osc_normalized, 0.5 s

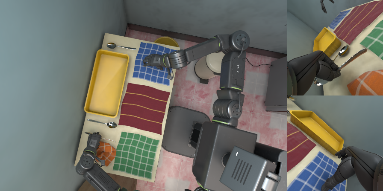R 451 -346 142, 0 0 -100, 100 0 0, 81, tips 13 -10 103, 18 89 104, 3 90 105, -11 90 102, -24 88 86. L 647 119 53, 8 1 -100, -6 100 0, 0, tips 13 -33 104, 18 -41 105, 3 -41 104, -11 -41 102, -24 -40 92. Base. Camera 442 -116 995, 2 -7 -100, -97 -26 0

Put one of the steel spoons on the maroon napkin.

[0.000, 0.000, 0.000, 0.000, 0.000, 0.000, -1.00, 0.000, 0.000, 0.000, 0.000, 0.000, 0.000, 0.000, 0.000, 0.000, 0.000, 0.000, 0.000, 0.000, 0.000, 0.000, -0.199, -0.073, 0.328, 0.020, -0.008, 0.242, 1.00, 0.000, 0.000, 0.000, 0.000, 0.000, 0.000, 0.000, 0.000, 0.000, 0.000, 0.000, 0.000, 0.000, 0.000, 0.000, 0.000, 0.000, 0.000]
